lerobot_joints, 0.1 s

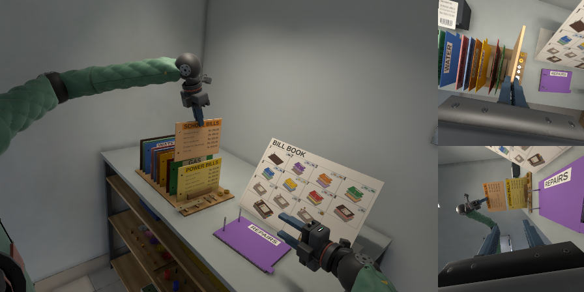R joints 65 61 -77 111 -14 36 -11, 718 -144 155, 10 99 -6, 12 -7 -99, 49. L joints 97 57 -79 109 -93 91 48, 780 306 313, 30 -5 -95, -7 -100 3, 4. Torso joints 570. Base. Camera 139 -436 605, 67 65 -36, 72 -68 10
{"right_j1.pos": 64.6, "right_j2.pos": 61.5, "right_j3.pos": -77.0, "right_j4.pos": 111.0, "right_j5.pos": -13.9, "right_j6.pos": 35.6, "right_j7.pos": -10.9, "right_grip.pos": 45, "left_j1.pos": 96.9, "left_j2.pos": 57.5, "left_j3.pos": -78.9, "left_j4.pos": 109.0, "left_j5.pos": -93.3, "left_j6.pos": 91.4, "left_j7.pos": 47.6, "left_grip.pos": 4, "t1.pos": 569.5, "forward.pos": 0.0, "left.pos": 0.0, "turn_left.pos": 0.0}

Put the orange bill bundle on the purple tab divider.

{"right_j1.pos": 62.6, "right_j2.pos": 56.7, "right_j3.pos": -73.0, "right_j4.pos": 110.0, "right_j5.pos": -11.3, "right_j6.pos": 39.4, "right_j7.pos": -16.6, "right_grip.pos": 45, "left_j1.pos": 97.0, "left_j2.pos": 57.8, "left_j3.pos": -76.4, "left_j4.pos": 107.9, "left_j5.pos": -85.9, "left_j6.pos": 91.5, "left_j7.pos": 43.7, "left_grip.pos": 0, "t1.pos": 568.4, "forward.pos": 0.0, "left.pos": 0.0, "turn_left.pos": 0.0}
